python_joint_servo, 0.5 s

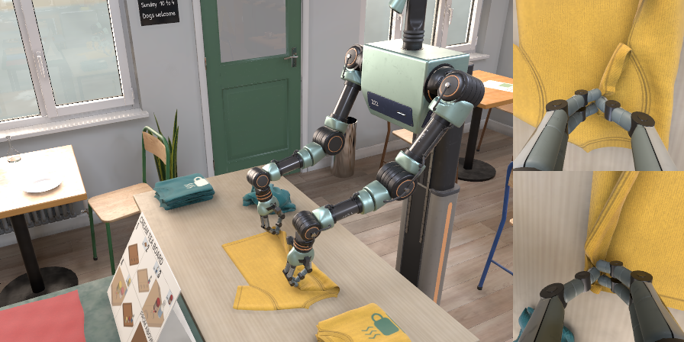R joints 21 -2 59 4 -94 -9, 465 -192 28, -24 11 -97, 96 18 -22, 0, tips 0 -7 143, 12 5 144, -12 6 144. L joints 25 -9 53 2 -75 3, 547 112 31, 5 -18 -98, -100 0 -6, 0, tips 0 4 143, 12 -4 145, -12 -7 146. Torso joints 858. Base. Camera 1163 1206 1035, -37 -82 -43, -91 42 -4
right.servo_j([0.365, -0.040, 1.034, 0.074, -1.636, -0.159])
right.gripper.move(0.000)
right.move_thumb(0.000, -0.007, 0.143)
right.move_index(0.012, 0.005, 0.144)
right.move_middle(-0.012, 0.006, 0.144)
left.servo_j([0.434, -0.158, 0.933, 0.034, -1.303, 0.045])
left.gripper.move(0.000)
left.move_thumb(0.000, 0.004, 0.143)
left.move_index(0.012, -0.004, 0.145)
left.move_middle(-0.012, -0.007, 0.146)
torso.move(0.858)
base.move(0.000, 0.000, 0.000)

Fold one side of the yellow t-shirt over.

right.servo_j([0.346, -0.037, 1.065, 0.076, -1.648, -0.161])
right.move_thumb(0.000, 0.010, 0.133)
right.move_index(0.012, -0.008, 0.138)
right.move_middle(-0.012, -0.007, 0.138)
left.servo_j([0.406, -0.164, 0.980, 0.020, -1.329, 0.047])
left.move_thumb(0.000, -0.013, 0.133)
left.move_index(0.012, 0.010, 0.138)
left.move_middle(-0.012, 0.009, 0.138)
